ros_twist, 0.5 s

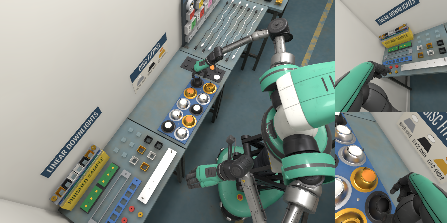R 384 -507 88, 0 -1 -100, 100 1 0, 29, tips 15 17 124, 15 78 125, 7 44 75, -10 40 66, -22 39 60. L 412 219 387, 0 0 -100, -100 0 0, 96, tips 15 12 123, 21 -106 124, 4 -106 125, -13 -107 122, -28 -104 102. Base. Camera 488 451 1318, 7 -49 -87, -100 -2 -7

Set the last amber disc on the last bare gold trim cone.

right_twist: {linear: {x: -0.143, y: -0.183, z: -0.014}, angular: {x: 0.00, y: 0.00, z: 0.00}}
right_gripper: {position: 0.029}
right_thumb: {thumb_x: 0.000, thumb_y: 0.000, thumb_z: 0.000}
right_index: {index_x: 0.000, index_y: 0.000, index_z: 0.000}
right_middle: {middle_x: 0.000, middle_y: 0.000, middle_z: 0.000}
right_ring: {ring_x: 0.000, ring_y: 0.000, ring_z: 0.000}
right_little: {little_x: 0.000, little_y: 0.000, little_z: 0.000}
left_twist: {linear: {x: 0.000, y: 0.000, z: 0.000}, angular: {x: 0.00, y: 0.00, z: 0.00}}
left_gripper: {position: 0.096}
left_thumb: {thumb_x: 0.000, thumb_y: 0.000, thumb_z: 0.000}
left_index: {index_x: 0.000, index_y: 0.000, index_z: 0.000}
left_middle: {middle_x: 0.000, middle_y: 0.000, middle_z: 0.000}
left_ring: {ring_x: 0.000, ring_y: 0.000, ring_z: 0.000}
left_little: {little_x: 0.000, little_y: 0.000, little_z: 0.000}
cmd_vel: {linear: {x: 0.000, y: 0.000}, angular: {z: 0.000}}
